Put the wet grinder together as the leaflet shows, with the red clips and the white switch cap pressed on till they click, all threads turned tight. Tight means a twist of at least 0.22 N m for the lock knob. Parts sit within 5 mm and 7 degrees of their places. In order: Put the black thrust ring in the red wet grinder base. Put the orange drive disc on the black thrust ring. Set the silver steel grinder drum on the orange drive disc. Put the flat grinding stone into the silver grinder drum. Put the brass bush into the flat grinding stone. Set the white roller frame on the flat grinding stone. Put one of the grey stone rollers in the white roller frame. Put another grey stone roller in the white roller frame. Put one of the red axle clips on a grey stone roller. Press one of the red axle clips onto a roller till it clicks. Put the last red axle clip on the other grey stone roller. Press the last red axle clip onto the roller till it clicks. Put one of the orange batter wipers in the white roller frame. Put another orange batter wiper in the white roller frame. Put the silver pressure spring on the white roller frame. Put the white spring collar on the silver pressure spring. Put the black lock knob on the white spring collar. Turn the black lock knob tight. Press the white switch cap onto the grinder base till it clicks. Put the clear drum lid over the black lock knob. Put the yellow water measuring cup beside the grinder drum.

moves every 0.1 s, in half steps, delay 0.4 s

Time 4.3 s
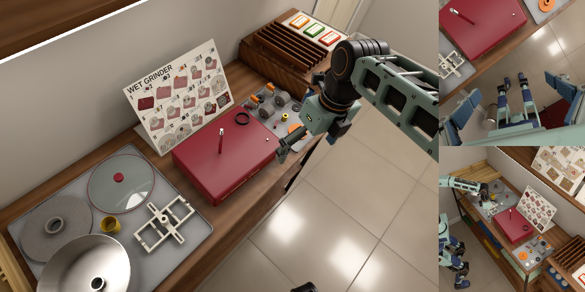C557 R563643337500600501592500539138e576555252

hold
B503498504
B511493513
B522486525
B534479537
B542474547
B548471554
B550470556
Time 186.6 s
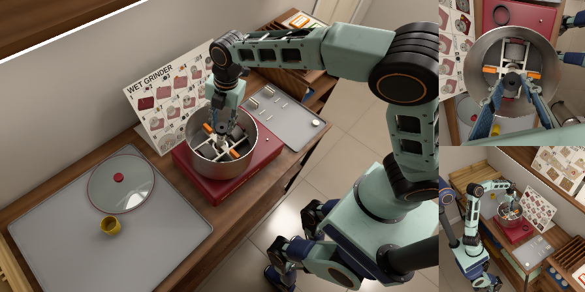C557 R512670376499600500585501447042e576567325

R496502499500570500500
R496502499500538500500
hold
R496502499500502500500
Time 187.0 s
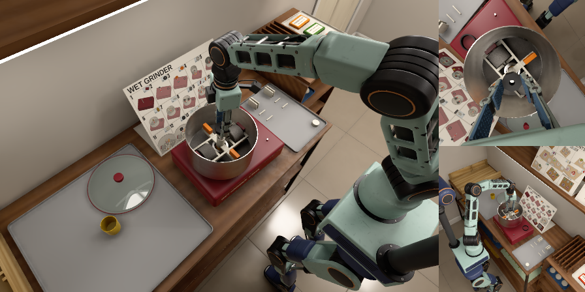C557 R512670376500600500519500402042e572569320

hold
hold
R496502499500498500514
hold
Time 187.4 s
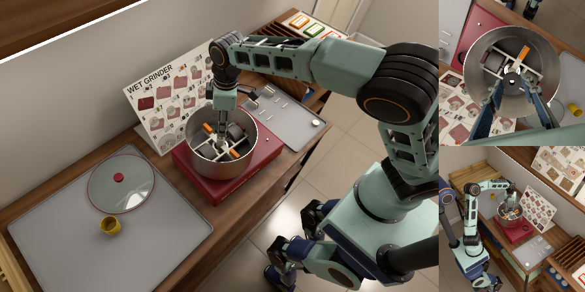C557 R512670376500600500495500400042e571570318

hold
hold
R502500502500496500500
R502500500500474500500
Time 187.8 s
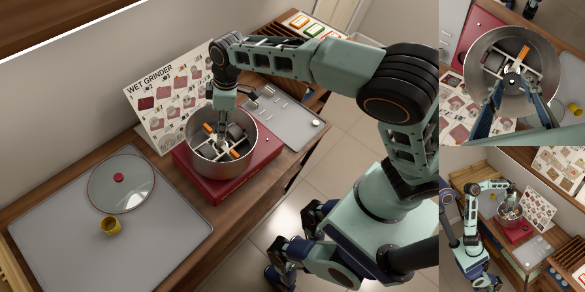C557 R512670376500600500494500400045e571570318

R504500501500448500500
R504500501500420500500
R500500500498400500500e511492520
R500500500498390500500
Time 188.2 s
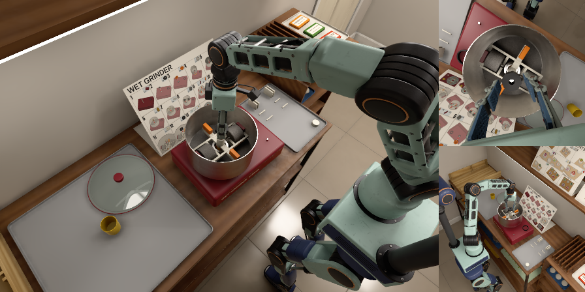C557 R512670376500600500498500400056e571570318

R500500500500386500500
R500498500500388500500
R498500500498390500500
R498500500498388500500
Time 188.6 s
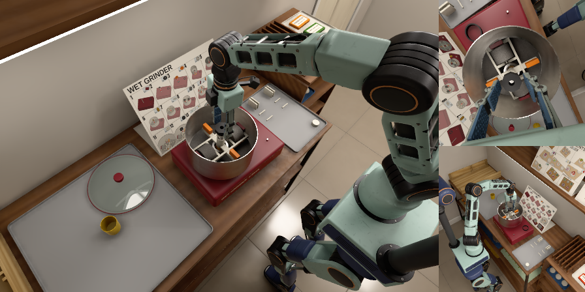C557 R512670376500600500558500418056e573568322

R500500500498388502500
R500500500498390502500
R500500500500388500500
R500500500500386500500e508498513
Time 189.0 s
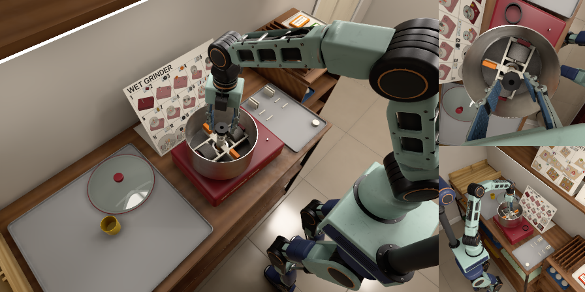C557 R512670376500600500599500489056e576566327

R500500500498390500500
R500500500498390500500
R500500500500388502500
R500500500500386502500
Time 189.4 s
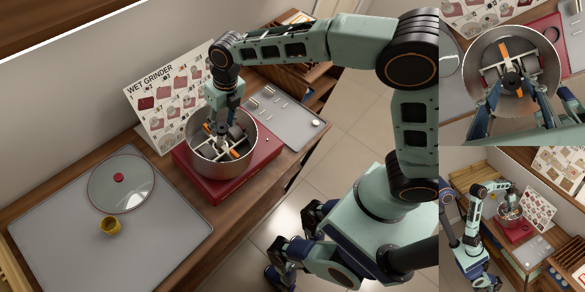C557 R512670376500600501574500567056e579565332

R500500500498390500500
R498500500498388500500
R498500500500388500500
R500498500500386502500
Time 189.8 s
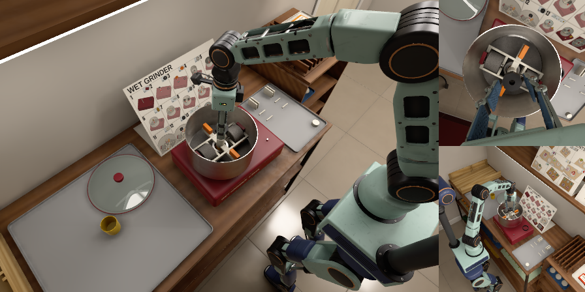C557 R512670376499600500500500600056e582565336

R500500500500388502500e506500513
R500500500500390500500
R498500498500388500500
R498500500498388500500
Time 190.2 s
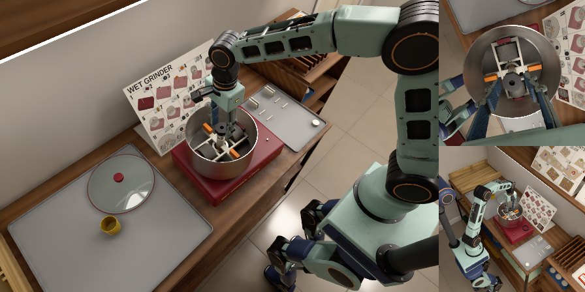C557 R512670376500600500425500566056e583565340

R500500502498392500500
R500500500500410500500
R500500498500432502474
R500500500500462500500
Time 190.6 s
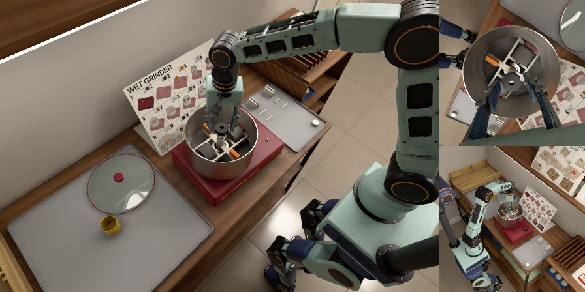C557 R512670376500600500401500489056e585565343

hold
hold
hold
hold
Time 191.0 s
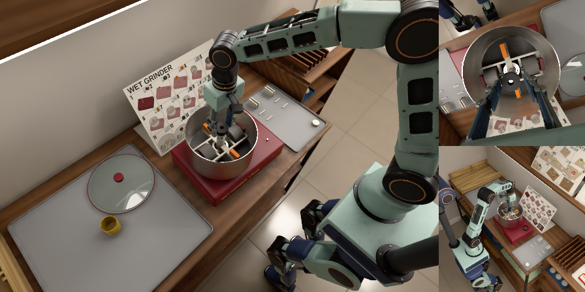C557 R511670376500600500425500434050e587565347

R498502498498506502500
R498502498500528502500
R498502498500554500500
R498502498500582500500
R498502498500600500500
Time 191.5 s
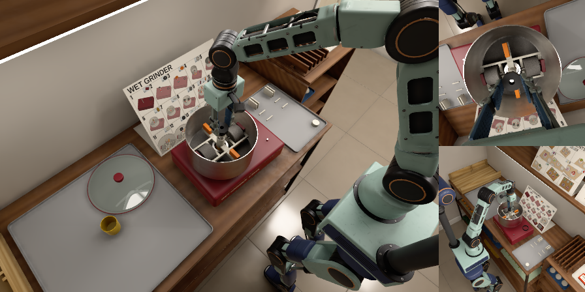C557 R512670376501600500426501433042e587565348

R498502498500610500500
R498502498500614500500
R498502498502612500500e489498474
R498502498502614500500
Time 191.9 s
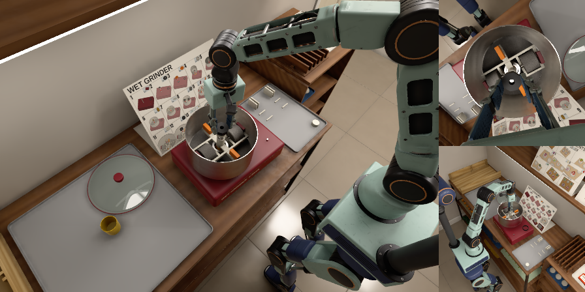C557 R512670376500600500407500464042e586565346

R498502498500614498500
R498502498500614498500
R500502498502612498500
R500502498500614498500
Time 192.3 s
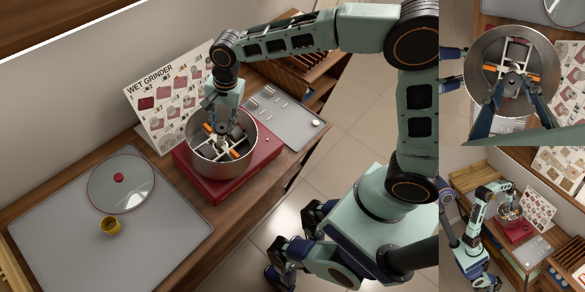C557 R512670376500600500410500544042e584565342

R500502498500612498500
R500502498502612498500
R500502498500614498500e486504474
R500502498500612498500
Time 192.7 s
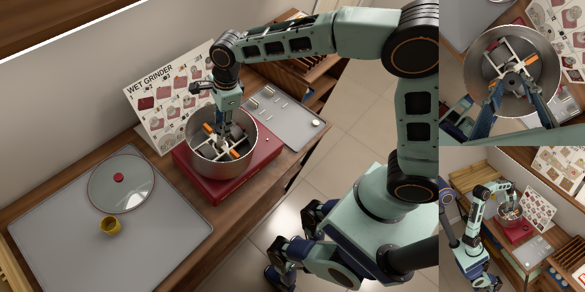C557 R512670376500600500473500596042e582565338

R500502498502612498500
R500502500502612498500
R500502500500614498500
R502502500500612498500
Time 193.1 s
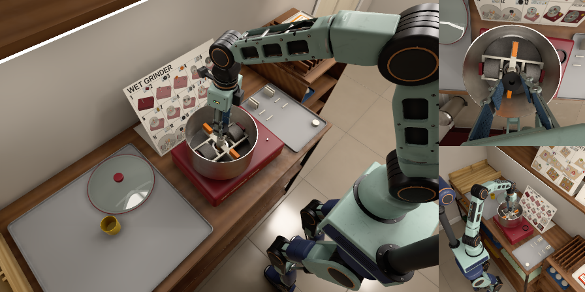C557 R512670376500600500554501584042e580565334

R502502500500610498500
R502502500500612498500
R502502500501612496500
R502502500501612496500e478514471
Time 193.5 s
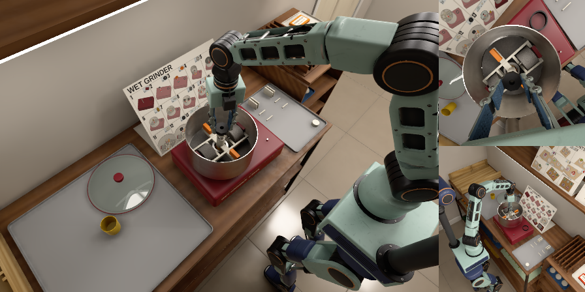C557 R512670376499600500599501515042e578566329

R502502500500614498500
R502502500500608498500
R502502500500592498500
R502502500500568498500
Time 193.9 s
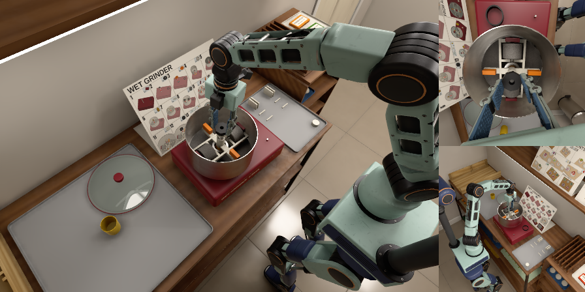C557 R512670376499600500578501438042e575567325

R502500500500538498500
hold
hold
hold
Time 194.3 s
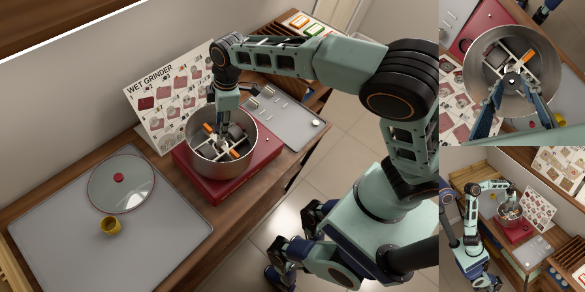C557 R512670376499600500512500401042e572569319

R502500500498500498514
hold
R500500500
hold
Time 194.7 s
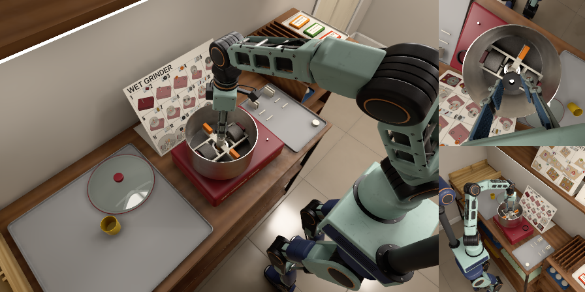C557 R512670376499600500495500400042e571570318

R500500500500486500500
R498500502500462500500
R498500502500432500500
R498500500500408500500
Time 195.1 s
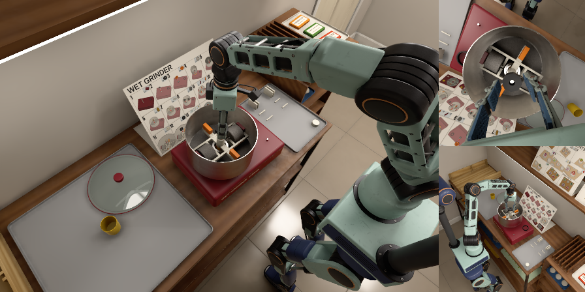C557 R512671376500600500494500400056e571570318

R500500500500392500500
R500500500500390502500
R500500500498390502500
R500500500498388500500e510494518
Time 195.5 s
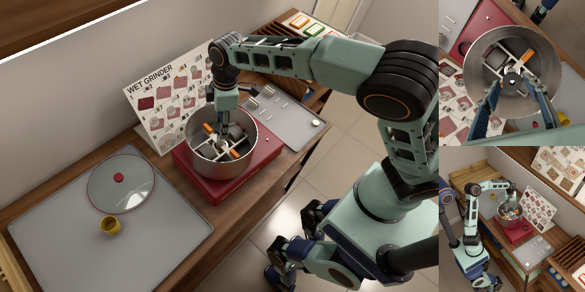C557 R512671376500600500522500402056e572569320

R498500500500386500500
R498500498500390500500
R500498500498390500500
R500500500498388500500
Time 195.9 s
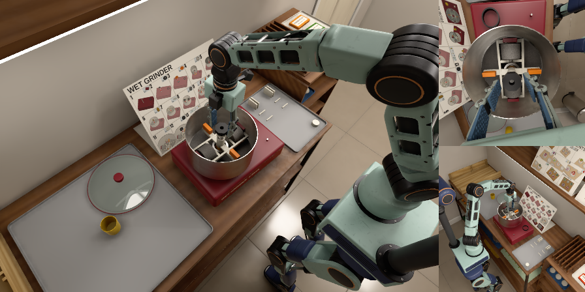C557 R512671376500600500586500449056e576567326

R500500500498390502500
R500500500498388502500
R500500500500390500500
R500500500500390500500
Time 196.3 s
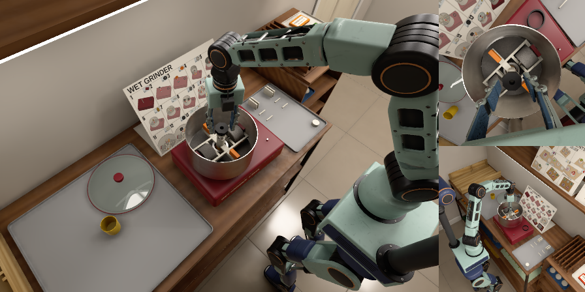C557 R512671376500600500595500531056e578566330

R500500500500388500500
R500500500498390500500
R500500500498388500500e506500513
R500500500498390502500
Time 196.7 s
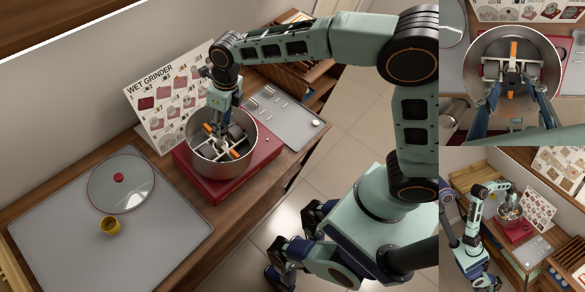C557 R512671376500600500541500591056e581565335

R500500500500390502500
R500500500500388500500
R498500500500388500500
R498500500498388500500
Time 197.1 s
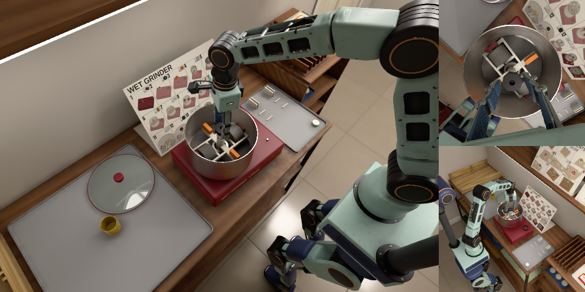C557 R512671376500600500459500591056e582565339

R500500500498390502500
R500500500500390502500
R502500500500400500500
R500500498500418500500
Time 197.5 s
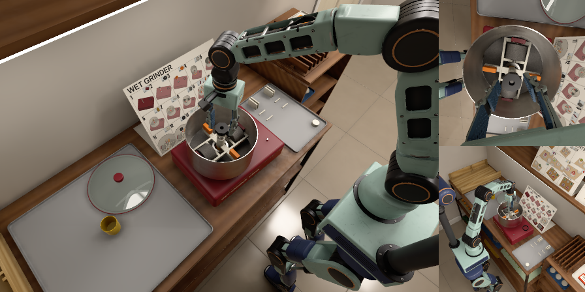C557 R512671376500600500405500530056e584565343

R500500500500450500474
R500500500500478500500
hold
hold
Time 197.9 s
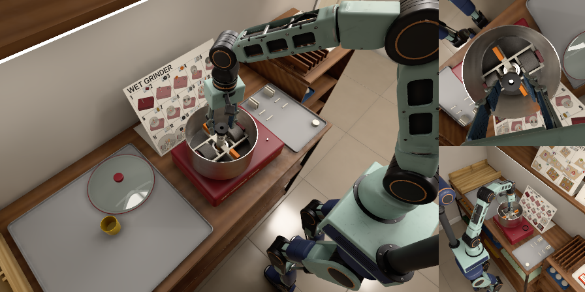C557 R512670376500600500412500452056e586565347

hold
hold
R498500498498514500500
R498500498500538500500e494498487
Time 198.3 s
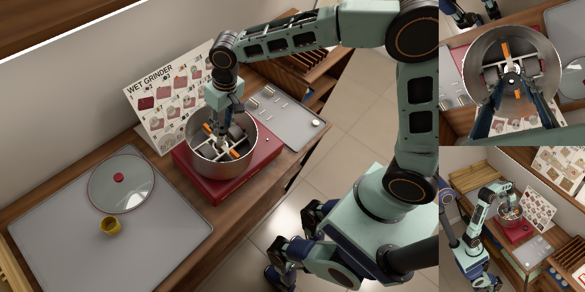C557 R512671376500600500426501433042e587565348

R498500498500566500500
R498500498500594500500
R498500498500608500500
R498500498500610500500
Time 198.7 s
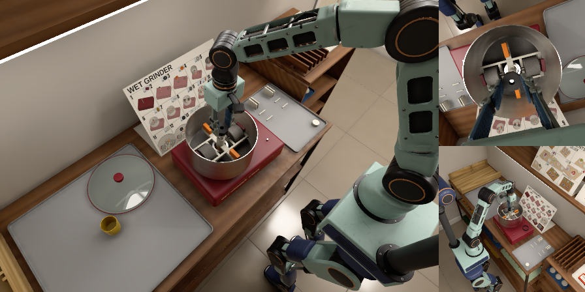C557 R512671376501600500423501436042e587565348

R498500498502614500500
R498500498502612500500
R498500498500612498500
R498500498500614498500
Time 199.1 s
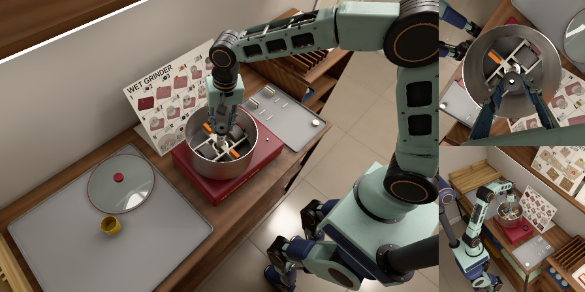C557 R512671376500600500400500493042e585565344

R498500498502614498500
R498500498500614498500e486502474
R498500498500614498500
R498502498500616498500
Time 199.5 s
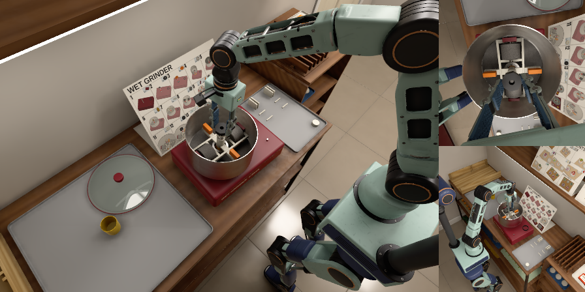C557 R512671376500600500428500569042e584565341

R498502500500612500500
R500502500502612500500
R500502500500612498500
R500502500500612498500
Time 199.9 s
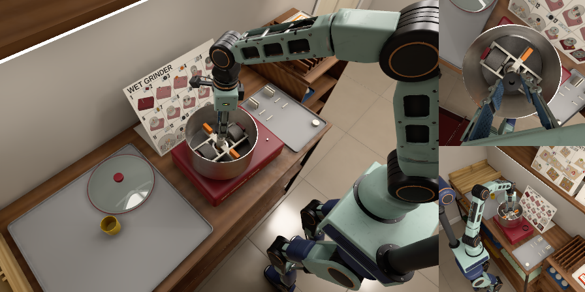C557 R512671376500600500504500600042e581565336

R500500500502612498500
R500500500502612498500
R500500500502612498500
R500500500502612498500e482510471
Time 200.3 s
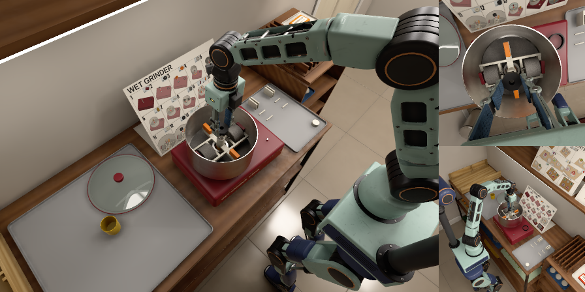C557 R512671376500600500578500563042e579565332

R500500500500612498500
R500500500501612496500
R500500500501610496500
R500500500500612498500
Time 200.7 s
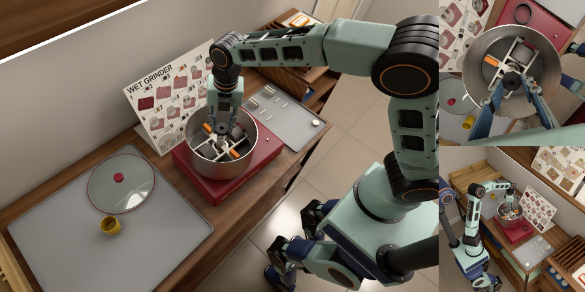C557 R512671376499600500599501485042e577566328

R502500500500602498500
R502500500500582498500
R502500500500552498500
R502500500500524498500
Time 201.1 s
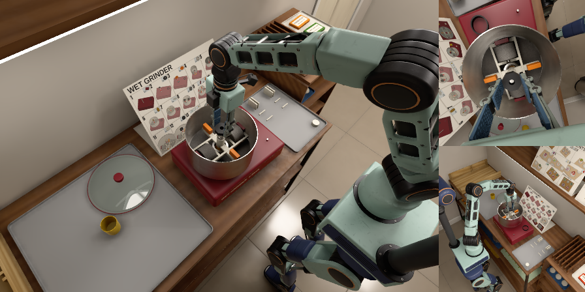C557 R512671376500600500555500416042e574568322

hold
hold
R502500500500500498514
hold
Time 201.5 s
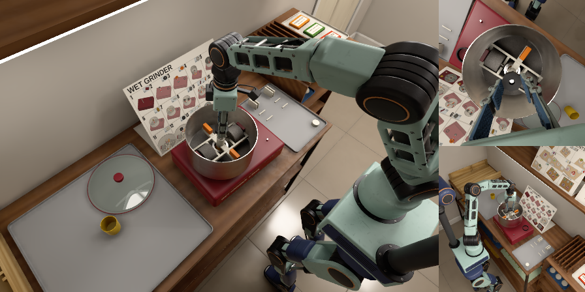C557 R512671376499600500498500400042e571570319

hold
hold
R498500500500494500500
R498500500500474500500
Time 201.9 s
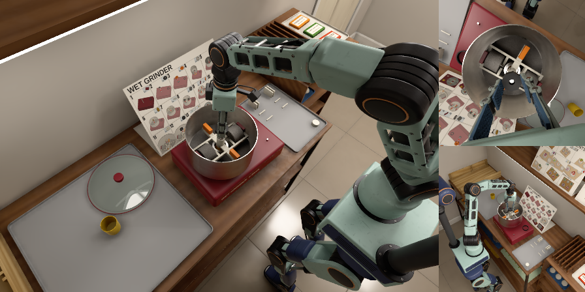C557 R512671376499600500494500400042e571570318

R500500500500448500500
R500500500500418500500
R500500500498396500500e511492520
R500500500498388500500
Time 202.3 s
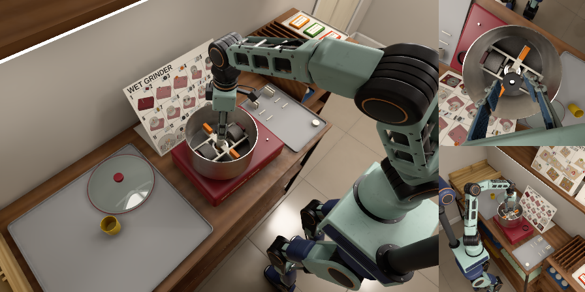C557 R512671376500600500496500400056e571570319

R500500500498386500500
R500498500498388502500
R498498500498386502500
R500500500500386502500
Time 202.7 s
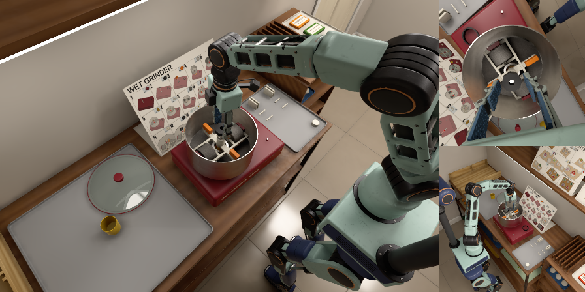C557 R512671376500600500550500413056e573569322

R498500500500386502500
R500500500500386500500
R500500500500386500500
R500500500498386500500
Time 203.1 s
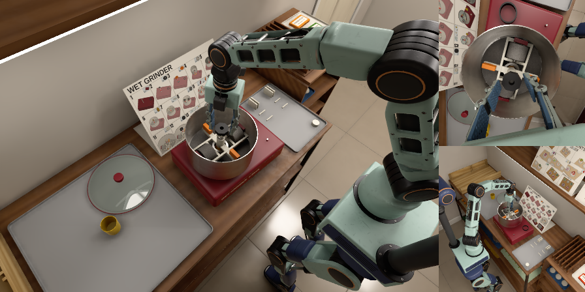C557 R512671376500600500598500480056e576567327

R500500500498388500500e506498515
R500500500500390500500
R500500498500386500500
R500500500498386500500
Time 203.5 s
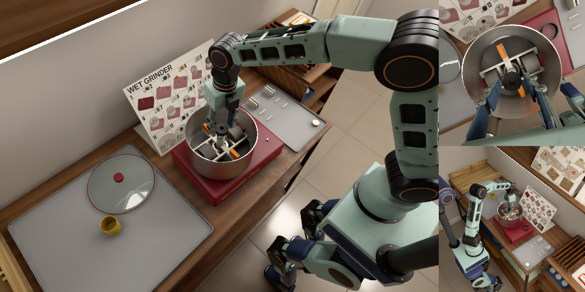C557 R512671376500600501579500561056e579565332

R498500502498386500500
R500500500498386502500
R500500500500388502500
R500500500500388502500
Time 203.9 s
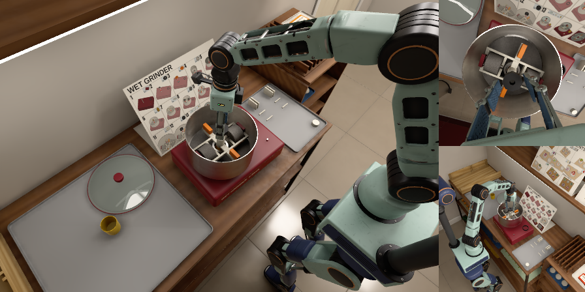C557 R512671376500600501507499600056e581565336

R498500500500388500500
R500500500500408500500
R500500500500432500474
R500500500500462500500
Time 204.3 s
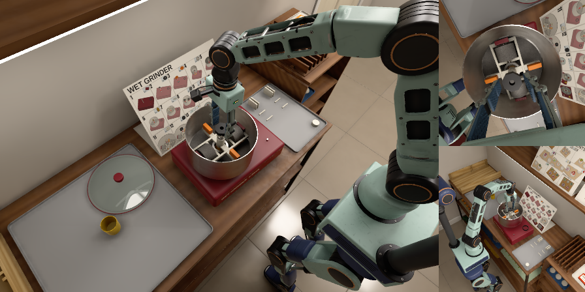C557 R512671376500600500430500572056e583565341

hold
hold
hold
hold
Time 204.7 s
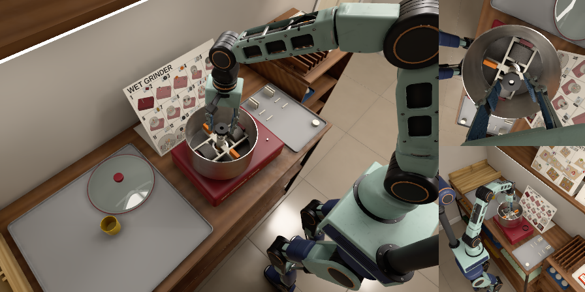C557 R512671376500600500401500510056e585565344

hold
hold
R498500500500504500500
R498500500500526500500e495500489
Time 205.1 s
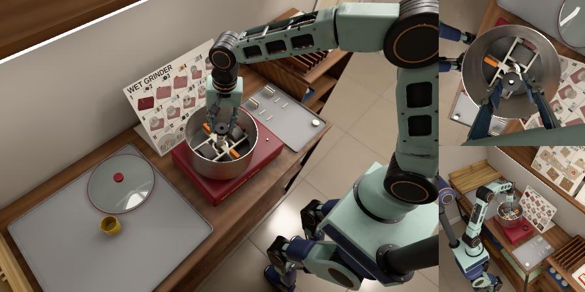C557 R512671376500600500400500505043e585565344

R498500500500554500500
R498502500500582500500
R498502500500602500500
R498502500500610500500
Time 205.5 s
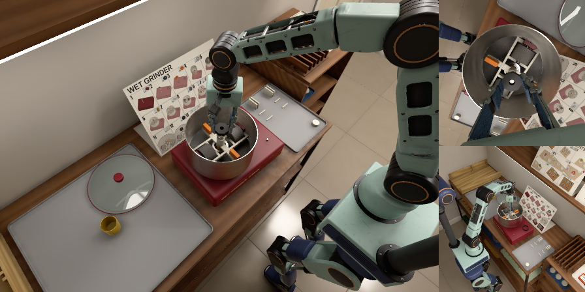C557 R512671376500600500400500506042e585565344

R500502500502614500500
R500502500502612498500
R500502500500614498500
R500502500502614498500
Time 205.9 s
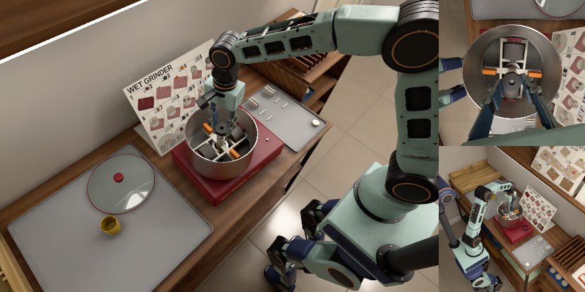C557 R512671376500600500419500559042e584565341

R500502500502612498500
R500502500502612498500e487502474
R500502498502614498500
R500502498502614498500
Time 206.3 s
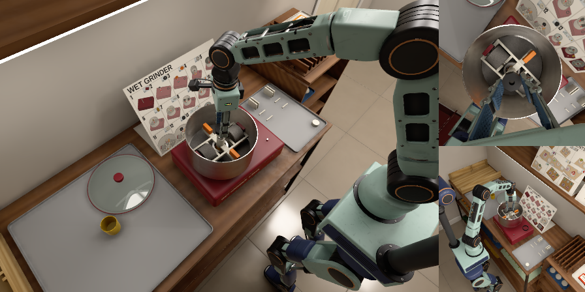C557 R512671376500600500491500600042e582565337

R500502498502614498500
R500502500502614498500
R500502500502614498500
R500502500500614498500
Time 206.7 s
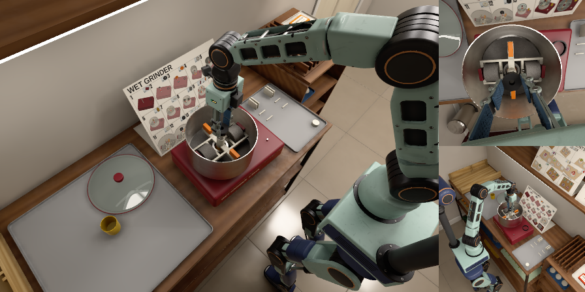C557 R512671376499600500568501573042e579565333

R500502500500614498500e480512471
R500502500501614496500
R500500500501612496500
R500500500500614498500
